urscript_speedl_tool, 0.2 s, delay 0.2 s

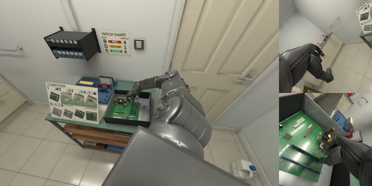R -69 692 574, 13 99 -1, -96 13 25, 15, tips 13 25 105, 20 53 105, 5 53 105, -9 35 51, -18 33 46. L -564 395 -104, -40 91 14, 71 40 -58, 28, tips 13 -11 91, 13 -67 92, 5 -36 62, -8 -34 55, -18 -33 50. Base. Head -60 46. Camera 773, 0 72 70, 100 0 0

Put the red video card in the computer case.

speedl(in_tool([-0.082, 0.040, -0.069, -0.06, 0.00, 1.09]), a=5) # right
rq_move(208) # right
set_thumb([0.000, 0.000, 0.000]) # right
set_index([0.000, 0.000, 0.000]) # right
set_middle([0.000, 0.000, 0.000]) # right
set_ring([0.000, 0.001, 0.007]) # right
set_little([-0.002, -0.001, 0.005]) # right
speedl(in_tool([0.000, 0.000, 0.000, 0.00, 0.00, 0.00]), a=5) # left
rq_move(165) # left
set_thumb([0.000, 0.000, 0.000]) # left
set_index([0.000, 0.000, 0.000]) # left
set_middle([0.000, 0.000, 0.000]) # left
set_ring([0.000, 0.000, 0.000]) # left
set_little([0.000, 0.000, 0.000]) # left
set_base([0.000, 0.000, 0.00])
set_head([0.00, 0.00])
